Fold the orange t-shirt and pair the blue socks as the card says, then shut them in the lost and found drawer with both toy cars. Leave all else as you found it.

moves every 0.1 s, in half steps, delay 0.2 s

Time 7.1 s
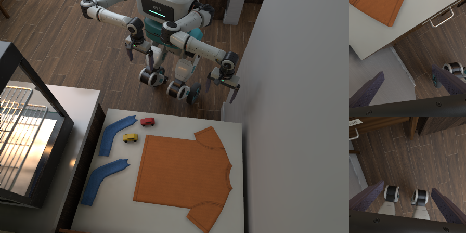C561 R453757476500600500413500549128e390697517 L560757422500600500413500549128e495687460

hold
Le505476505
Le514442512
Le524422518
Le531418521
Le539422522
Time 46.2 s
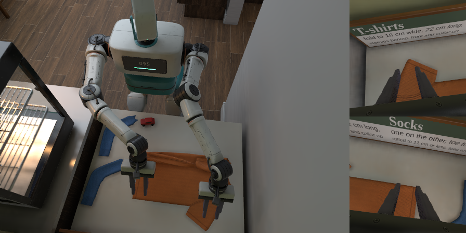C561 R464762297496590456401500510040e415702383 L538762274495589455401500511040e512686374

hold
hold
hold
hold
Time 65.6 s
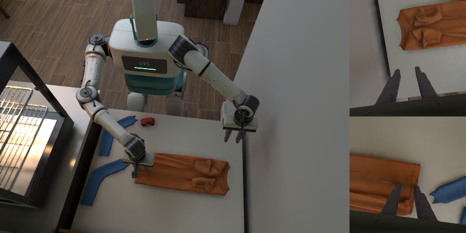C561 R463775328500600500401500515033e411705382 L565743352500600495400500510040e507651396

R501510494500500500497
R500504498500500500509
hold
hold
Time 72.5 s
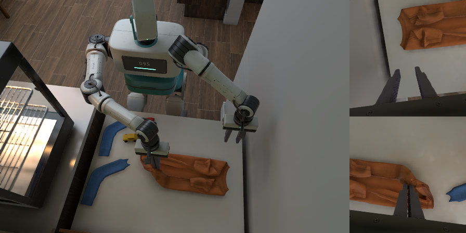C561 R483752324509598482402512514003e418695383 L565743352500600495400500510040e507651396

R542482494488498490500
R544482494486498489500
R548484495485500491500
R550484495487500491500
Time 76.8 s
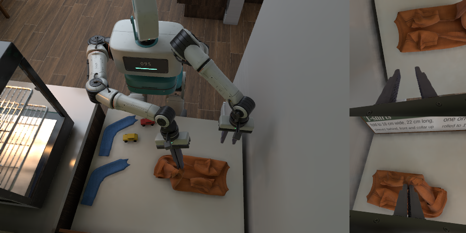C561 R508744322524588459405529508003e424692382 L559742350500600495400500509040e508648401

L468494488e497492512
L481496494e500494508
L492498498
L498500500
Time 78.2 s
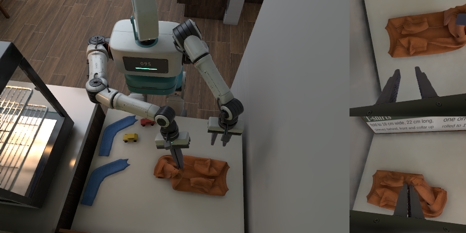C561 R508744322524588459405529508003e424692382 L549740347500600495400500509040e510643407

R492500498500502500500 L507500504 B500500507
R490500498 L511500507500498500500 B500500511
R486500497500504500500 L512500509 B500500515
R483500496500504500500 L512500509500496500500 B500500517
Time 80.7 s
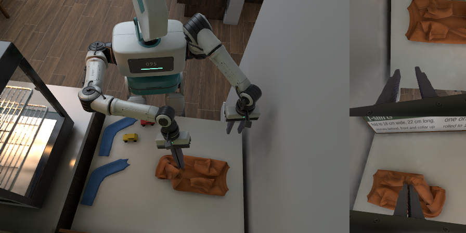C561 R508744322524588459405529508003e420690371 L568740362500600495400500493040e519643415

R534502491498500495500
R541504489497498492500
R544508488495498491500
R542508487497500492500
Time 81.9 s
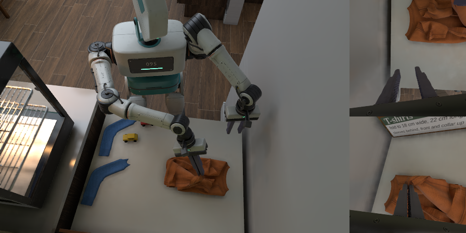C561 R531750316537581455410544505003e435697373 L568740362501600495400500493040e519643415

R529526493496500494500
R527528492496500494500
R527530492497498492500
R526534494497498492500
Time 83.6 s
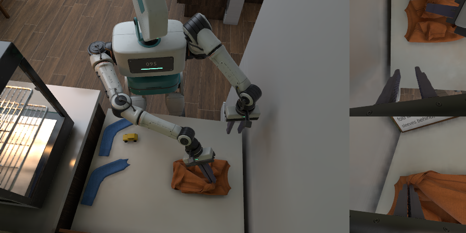C561 R545767312549571450417556499003e444711377 L568740362500600495400500493040e519643415

R505512498494500493500
R503510497494500493500
R503506499496500494500
hold
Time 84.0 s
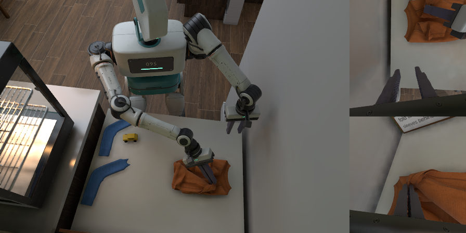C561 R547770312552567447420559497003e443713376 L568740362500600495400500493040e519643415

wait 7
R500500500500500500540
R500500500500500500540
R500500500500500500540
R500500500500500500536
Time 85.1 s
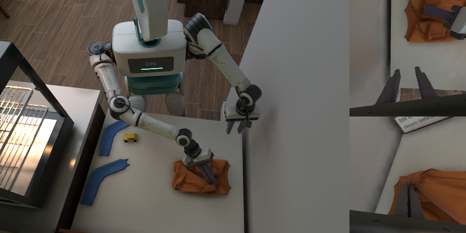C561 R547770311553566446421561496003e442714376 L568740362500600495400500493040e519643415

hold
hold
hold
hold
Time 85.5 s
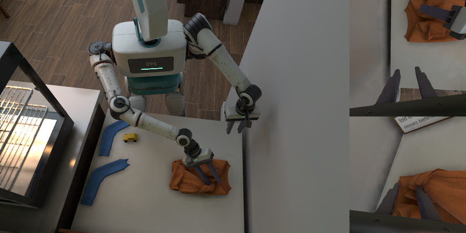C561 R547770311553566446421561496045e442714376 L568740362500600495400500493040e519643415

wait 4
R498496499
R496484505503500503500
R492470510505500509500
R486458513506500511500
R478452517510500513500
R467454517511502515500
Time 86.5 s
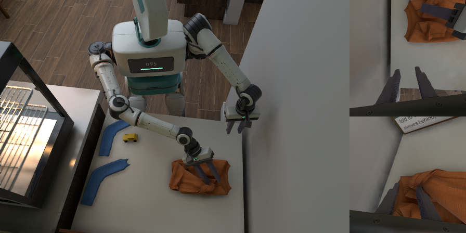C561 R546767312551568448419559497045e442711376 L568740362500600495400500493040e519643415

R461460516511502515500
R453464515513502516500
R444468514513502516500
R438472513513500516500
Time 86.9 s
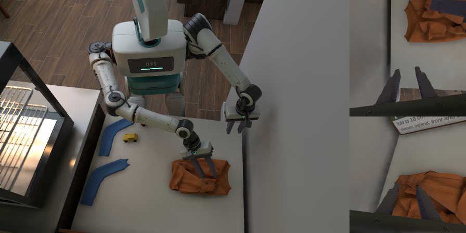C561 R539757316543577453413550502045e440703375 L568740362500600495400500493040e519643415

R435476510515500517500
R435480510515502517500
R437486510515502517500
R438488509515500517500
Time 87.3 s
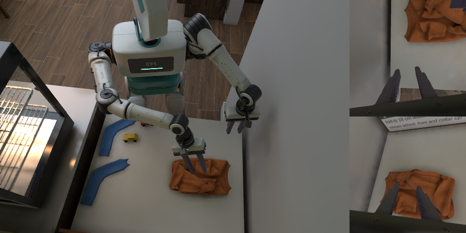C561 R526750319533586460408538507045e434696373 L568740362500600495400500493040e519643415

R439490507517502516500
R439492507519502517500
R439494507519500517500
R437494506519500517500
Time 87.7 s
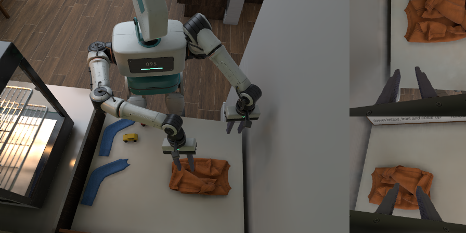C561 R512748321521593470404526511045e430693373 L568740362500600495400500493040e519643415

R439496505517500516500
R454498502512500514500
R469500502509502510500
R486500503
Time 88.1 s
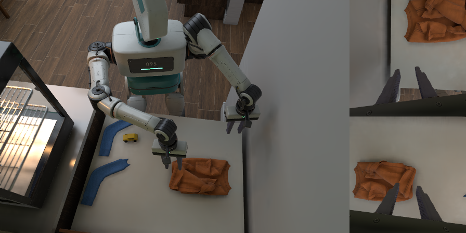C561 R499746322510598484402512514045e429691373 L568740362500600495400500493040e519643415

hold
hold
R499502497
R502512490497504501500
R505524483494508500500
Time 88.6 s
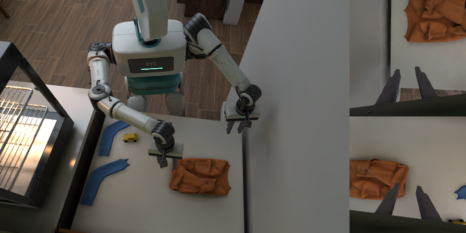C561 R495746322506599487401507515045e429691373 L568740362500600495400500493040e519643415

R508536475490512498500
R511546470487516499500
R511552470487518499500
R509550473487518499500
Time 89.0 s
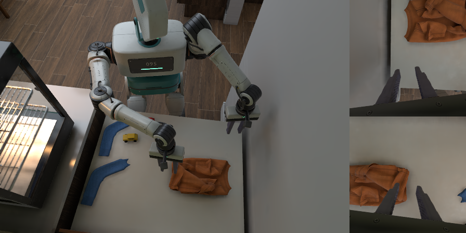C561 R496752318505598482403509522045e431694373 L568740362501600495400500493040e519643415

R506552476490512498500
R504552480494506498500
R505554483498502499500
R504554486
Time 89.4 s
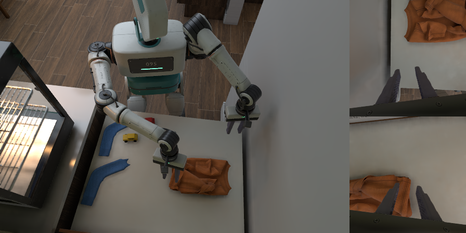C561 R497764312503596474406512532045e433700373 L568740362501600495400500493040e519643415

R502544490
R500530494
R501514498
hold
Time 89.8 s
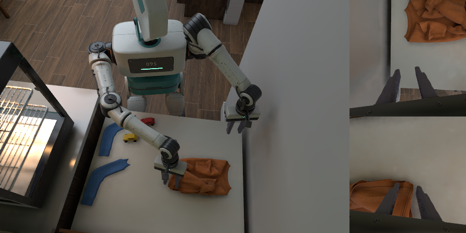C561 R498773310503596474406512532045e436705373 L568740362501600495400500493040e519643415

hold
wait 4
R501502498
R501506498
R501508498
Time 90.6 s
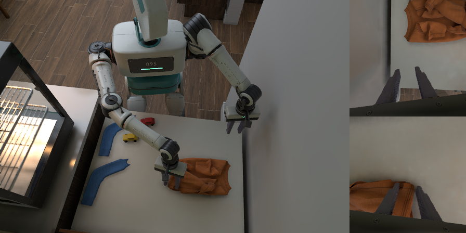C561 R498775310503596473406512532045e436706373 L568740362500600495400500493040e519643415

R499506497
R501506498
R500506500
R500508500
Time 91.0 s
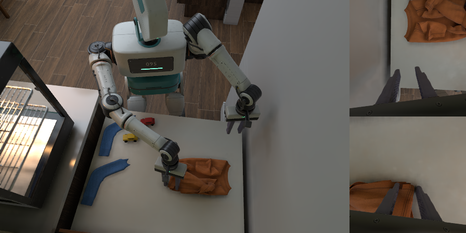C561 R498776309503596473406512532045e437706373 L568740362500600495400500493040e519643415

R499508497
R499508497
hold
hold
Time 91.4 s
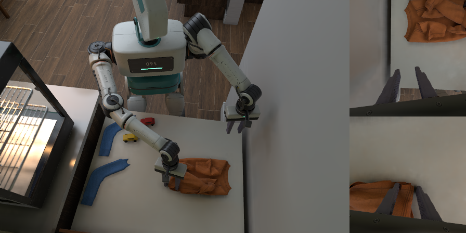C561 R498777309503596473406512532045e437707374 L568740362501600495400500493040e519643415

R499508497500500500493
hold
hold
hold
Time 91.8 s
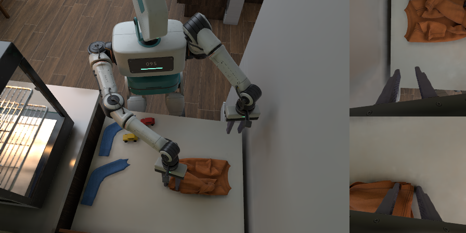C561 R498777309503596474406511532045e438707374 L568740362500600495400500493040e519643415

hold
hold
hold
R501508498
hold
hold
R501510498
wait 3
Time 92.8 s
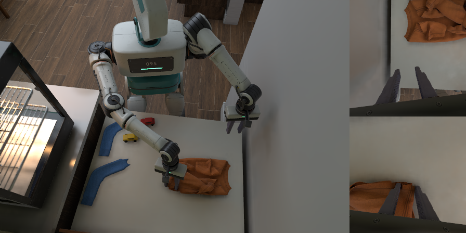C561 R498777309503596474406511532038e438707374 L568740362501600495400500493040e519643415

R501508498
hold
hold
R501510498
hold
hold
hold
hold
R501508498
hold
R501510498
hold
hold
hold
R501508498
hold
R501510498
hold
hold
hold
hold
R501508498
hold
R501510498
hold
hold
hold
R501508498
hold
R501510498
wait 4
R501508498
hold
R501510498498500499493
hold
R503510499500500500490
R503508497500500500493
R504508500501500498490
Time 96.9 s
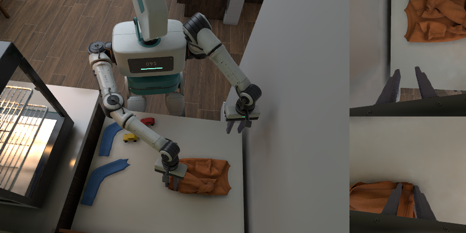C561 R498777309503596473406512532029e438707374 L568740362501600495400500493040e519643415

R502508501
R500508500502500501490
R502508501
R502510501499500502495
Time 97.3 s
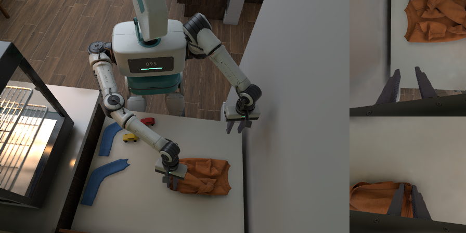C561 R499777308503596473406512532010e439707374 L568740362501600495400500493040e519643415

R502510501500500500495
R502508501
hold
hold
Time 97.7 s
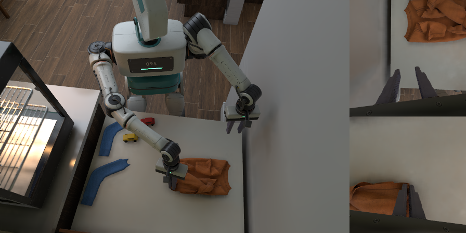C561 R499777308503596473406513532006e439707374 L568740362501600495400500493040e519643415

R502508501
hold
hold
R501508503
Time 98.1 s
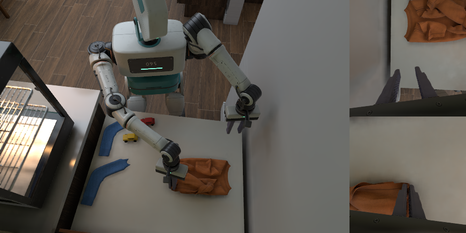C561 R499777308503596473406512532006e440707374 L568740362501600495400500493040e519643415

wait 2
R503496503
R506492507
R507482509502498501490
R508472512
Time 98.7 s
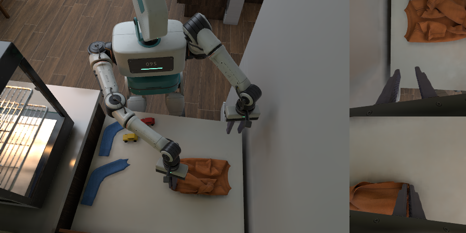C561 R500776309503596473406512532006e440707374 L568740362500600495400500493040e519643415

R508466512
R506466511
R506468511
R507468509
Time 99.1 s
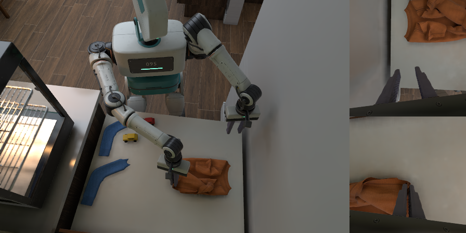C561 R501769311503596474406512532005e439703374 L568740362500600495400500493040e519643415

R506476507
R504484506
R501492503
hold
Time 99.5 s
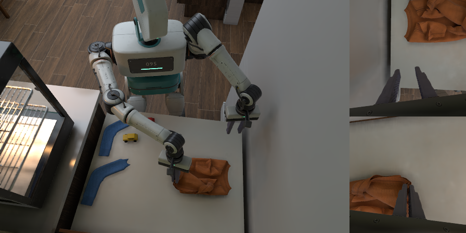C561 R503764313503596474406512532005e440700375 L568740362500600495400500493040e519643415

R500500500
hold
R502498501
R503490503
R505480509499500497500
R510470513498500495500
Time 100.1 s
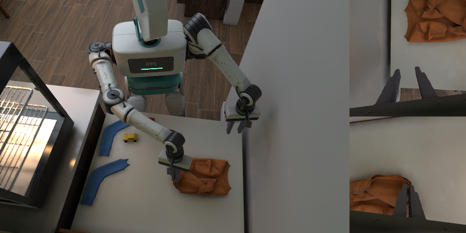C561 R503763313503596474406512532005e440699375 L568740362500600495400500493040e519643415

R515462517499500493500
R517464520499500493500
R517468520498500495500
R519472521498502495500
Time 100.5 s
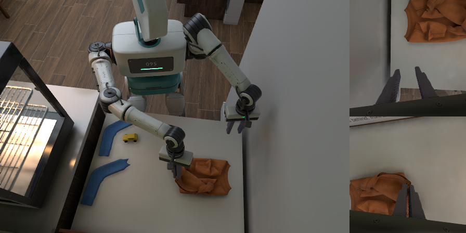C561 R505757316506596473406515531005e437696374 L568740362500600495400500493040e519643415

R521478522499502493500
R523484523497500492500
R524488525497500492500
R527490529499500493500
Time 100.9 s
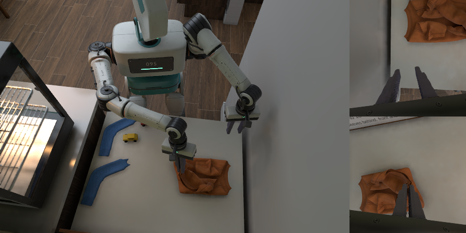C561 R510751321511595471408521532005e435692374 L568740362500600495400500493040e519643415

R531490528499500493500
R533492529499500493500
R535494530497500492500
R534496527497498492500
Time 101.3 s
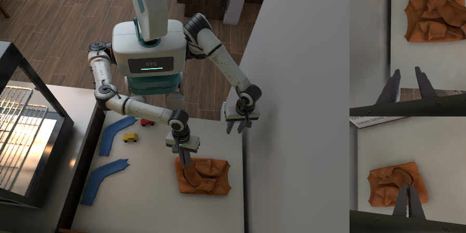C561 R515749326515594469409525532005e435691374 L568740362500600495400500493040e519643415

R533498525497498492500
R535500521498500490500
R537504520498500490500
R538508518498500490500
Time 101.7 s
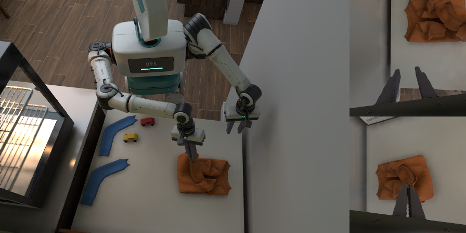C561 R522748332521592467410531530005e436691375 L568740362500600495400500493040e519643415

R537512515496500490500
R538516512496500490500
R539518510498500490500
R534514508499500491500
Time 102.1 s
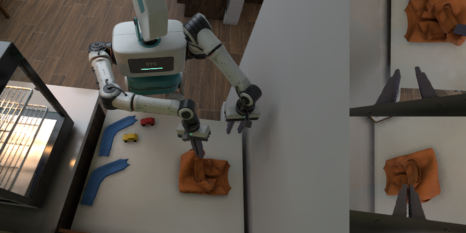C561 R531749336527590465412538530005e439692375 L568740362500600495400500493040e519643415

R522510505499500493500
R510506502
R504502502
hold
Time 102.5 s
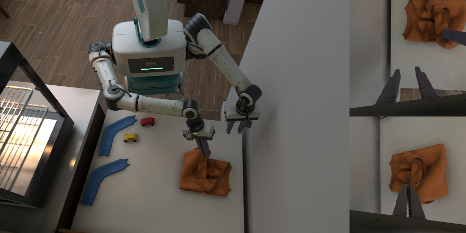C561 R538753338532587464415544529005e442695376 L568740362501600495400500493040e519643415

hold
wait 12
R506502500498498499500 L497492486500502500500
R513504501497496497500 L493484469e493512486
R520508500498496495500 L491480455498504499500e489520476
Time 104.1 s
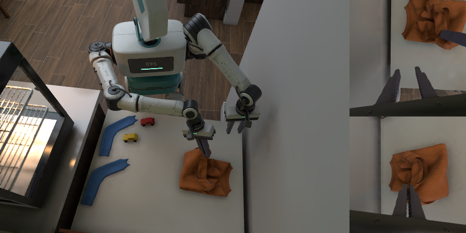C561 R538753338533587464415544529005e442695376 L568740362500600495400500493040e519643415

R522512500497494492500 L488478447497506501500e496520474
R523512501497494492500 L487480443497508501500e506518476
R522512500497494492500 L488484441497506501500e503522473
R522514499497494492500 L485488442497506501500e498528469
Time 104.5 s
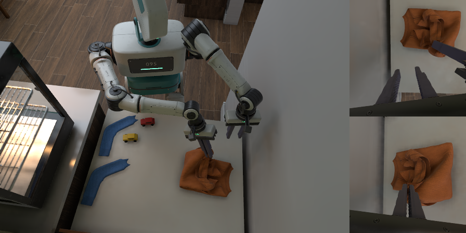C561 R542754338537585463416547525005e443697376 L566736353500600494400500496040e518647411

R522514499497494492500 L485492442497506501500e502528470
R520514500497494492500 L485496442496506500500e503528471
R518514499497492492500 L485498444496506500500e502530470
R518514499497492492500 L483502443494506500500e505530474
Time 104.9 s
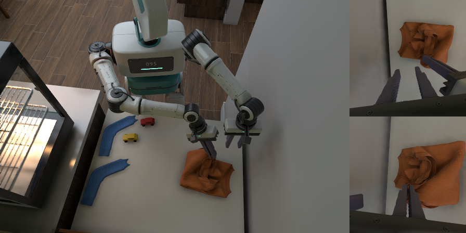C561 R546757338543582463417552521005e443700376 L563733340499600493400499501040e519652404

R518516499497494492500 L484506441491504501500e502530475
R518516499499494493500 L485512442491504501500e500534474
R516516498499494491500 L483516443491504501500e502532475
R513520499499494491500 L483522443491504501500e499538476
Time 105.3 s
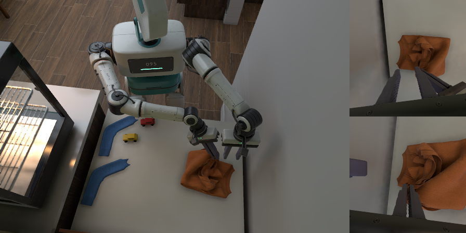C561 R551761338550579464420558515005e443704376 L559733326499599488400499505040e519661396

R513520499497496492500 L483524443491504501500e502538479
R516520498497494492500 L480530444491504501500
R513518499497494492500 L483530447491502501500
R508516497498496495500 L486526457494502500500e501536481
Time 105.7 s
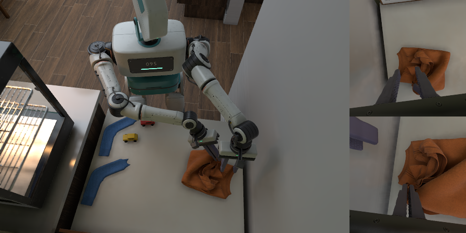C561 R554765338556575465423563511005e443709376 L555738313498598482400500508040e521670391

R507512499500498496500 L491520470494502500500e497528486
L494512484
hold
L500498500
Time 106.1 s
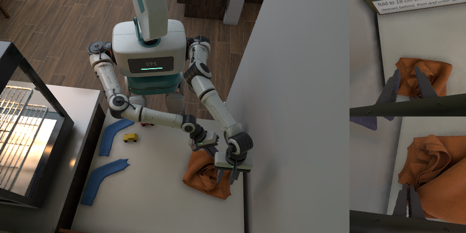C561 R556768337559573466425565508005e442711376 L552743306498598478400500510040e521675388

hold
hold
hold
hold
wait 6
